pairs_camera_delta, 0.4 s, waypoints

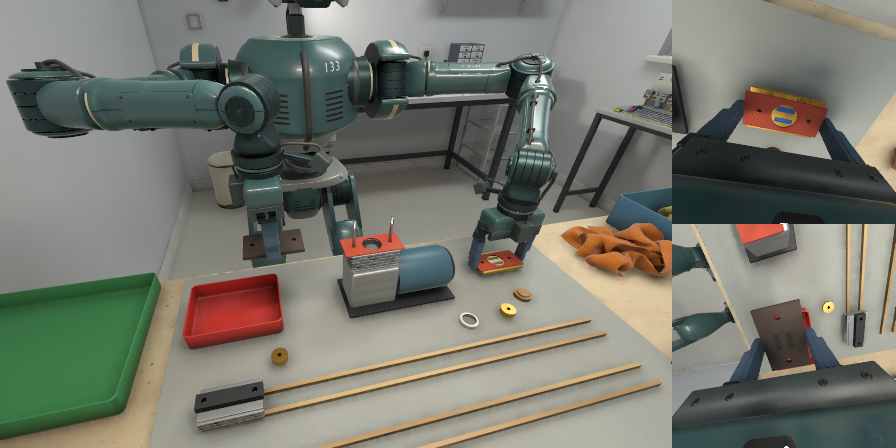R -102 25 511, 1 82 57, 22 55 -81, 57. L 345 74 688, 0 83 56, 97 -13 19, 103. Base. Camera 1279, 0 -83 -56

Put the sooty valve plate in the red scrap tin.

R: position x=-47 y=+81 z=+42 rotation rx=-0.2 ry=-0.4 rz=+0.6 grip=-12 | L: position x=+0 y=+2 z=+1 rotation rx=+0.2 ry=+0.0 rz=+0.0 grip=-5 | base forward=+0 left=+0 turn_left=+0.0
